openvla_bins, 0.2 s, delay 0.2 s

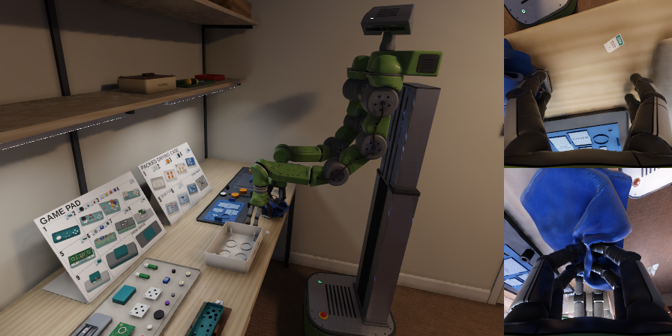R 106 177 1472, -16 98 15, 86 21 -46, 1, tips 18 -7 145, 18 10 144, -18 8 145, -18 -8 145. L 33 239 1367, -3 93 38, -51 31 -80, 126, tips 18 71 147, 18 -71 147, -18 -70 147, -18 71 147. Base. Camera 730, 3 -93 -35

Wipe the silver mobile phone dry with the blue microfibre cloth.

133 126 135 128 128 128 0 128 128 128 128 128 128 128 128 128 128 128 128 128 128 128 128 128 128 224 128 128 128 128 128 128 128 128 128 128 128 128 128 128 128
